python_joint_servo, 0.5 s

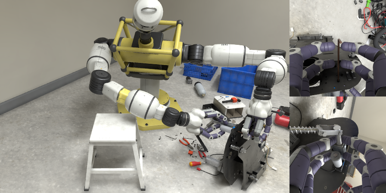R joints 112 -13 -106 69 -7 29 75, 600 532 347, -36 88 -29, -34 17 93, 12, tips 30 -15 234, 29 23 235, -29 28 234, -29 -31 234. L joints 151 82 -118 109 -92 84 -9, 741 703 375, 22 4 -97, 80 -57 16, 15, tips 30 21 211, 29 -20 211, -29 -20 210, -29 20 210. Torso joints 13. Camera 1892 290 1221, -86 -15 -49, -18 98 2
right.servo_j([1.962, -0.221, -1.844, 1.196, -0.123, 0.515, 1.307])
right.gripper.move(0.012)
right.move_thumb(0.030, -0.015, 0.234)
right.move_index(0.029, 0.023, 0.235)
right.move_middle(-0.029, 0.028, 0.234)
right.move_ring(-0.029, -0.031, 0.234)
left.servo_j([2.642, 1.435, -2.057, 1.895, -1.602, 1.463, -0.161])
left.gripper.move(0.015)
left.move_thumb(0.030, 0.021, 0.211)
left.move_index(0.029, -0.020, 0.211)
left.move_middle(-0.029, -0.020, 0.210)
left.move_ring(-0.029, 0.020, 0.210)
torso.move(0.013)

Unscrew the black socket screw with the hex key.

right.servo_j([1.977, -0.227, -1.854, 1.189, -0.121, 0.526, 1.322])
right.gripper.move(0.000)
right.move_thumb(0.030, 0.006, 0.225)
right.move_index(0.028, -0.023, 0.208)
right.move_middle(-0.030, -0.004, 0.222)
right.move_ring(-0.030, 0.007, 0.218)
left.servo_j([2.536, 1.802, -1.976, 1.993, -1.441, 0.928, -0.507])
left.move_middle(-0.029, -0.021, 0.210)
